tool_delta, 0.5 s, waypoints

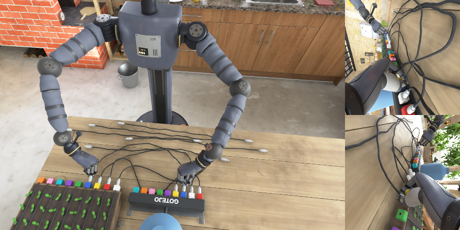R -382 945 368, -5 86 -52, 100 0 -9, 0, tips 18 37 125, 19 52 126, 7 43 66, -9 40 59, -21 40 53. L 61 946 324, -10 81 -58, 99 1 -16, 0, tips 17 -38 125, 16 -55 126, 7 -43 69, -10 -40 61, -21 -40 55. Base. Camera 990, 0 79 61, 100 -1 0

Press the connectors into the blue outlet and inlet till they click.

R489502507501499500500t498515495i501484494m500501496r499502497l500501499 L490501507499499499500t499487496i502514495m500500495r500499496l500499496 B500500500
